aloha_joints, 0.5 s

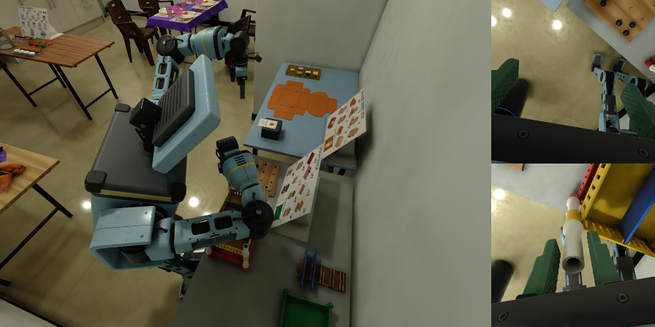R joints 109 -1 -86 107 -93 95 -81, 320 84 245, -1 0 -100, 16 -99 0, 30. L joints 13 125 25 97 126 -96 20, 412 434 483, 0 0 -100, 0 -100 0, 110. Torso joints 434. Base. Camera 313 -544 1070, 8 65 -75, 99 -12 0
[0.227, 2.181, 0.441, 1.699, 2.196, -1.674, 0.357, 1.00, 1.906, -0.017, -1.496, 1.871, -1.615, 1.664, -1.416, 0.28, 0.434, 0.000, 0.000, 0.000]

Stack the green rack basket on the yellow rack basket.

[0.227, 2.181, 0.441, 1.700, 2.196, -1.674, 0.358, 1.00, 1.954, -0.014, -1.439, 1.874, -1.556, 1.705, -1.408, 0.30, 0.434, 0.000, 0.000, 0.000]
